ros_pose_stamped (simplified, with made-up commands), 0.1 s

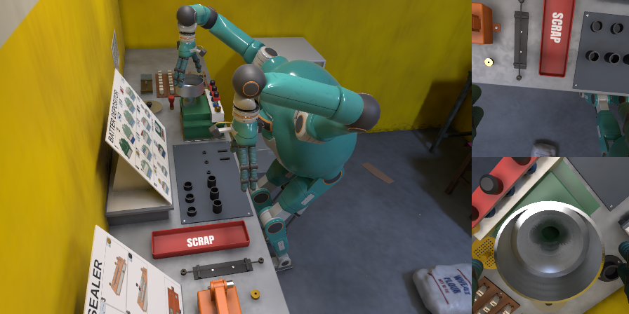R 431 -177 240, -1 0 -100, 68 73 -1, 126, tips 0 -75 146, 12 74 147, -12 74 147. L 394 464 301, 0 0 -100, 0 -100 0, 126, tips 0 75 145, 12 -74 147, -12 -74 147. Base. Camera 606 1088 862, -23 -74 -63, -97 25 7
right_pose: {position: {x: 0.4314, y: -0.1767, z: 0.2398}, orientation: {x: -0.365, y: -0.931, z: 0.003, w: 0.007}}
right_gripper: {position: 0.1261}
right_thumb: {thumb_x: 0.0000, thumb_y: -0.0752, thumb_z: 0.1456}
right_index: {index_x: 0.0115, index_y: 0.0735, index_z: 0.1470}
right_middle: {middle_x: -0.0115, middle_y: 0.0743, middle_z: 0.1466}
left_pose: {position: {x: 0.3936, y: 0.4640, z: 0.3009}, orientation: {x: -1.000, y: 0.000, z: 0.000, w: 0.000}}
left_gripper: {position: 0.1261}
left_thumb: {thumb_x: 0.0000, thumb_y: 0.0751, thumb_z: 0.1454}
left_index: {index_x: 0.0115, index_y: -0.0741, index_z: 0.1465}
left_middle: {middle_x: -0.0115, middle_y: -0.0741, middle_z: 0.1465}
base: {forward: 0.0000, left: 0.0000, turn_left: 0.000}

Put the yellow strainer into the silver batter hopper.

right_pose: {position: {x: 0.4311, y: -0.1766, z: 0.2510}, orientation: {x: -0.364, y: -0.931, z: 0.003, w: 0.007}}
right_thumb: {thumb_x: 0.0000, thumb_y: -0.0755, thumb_z: 0.1456}
right_index: {index_x: 0.0115, index_y: 0.0730, index_z: 0.1471}
right_middle: {middle_x: -0.0115, middle_y: 0.0742, middle_z: 0.1467}
left_pose: {position: {x: 0.3936, y: 0.4641, z: 0.3011}, orientation: {x: -1.000, y: 0.000, z: 0.000, w: 0.000}}
base: {forward: 0.0001, left: 0.0000, turn_left: 0.000}
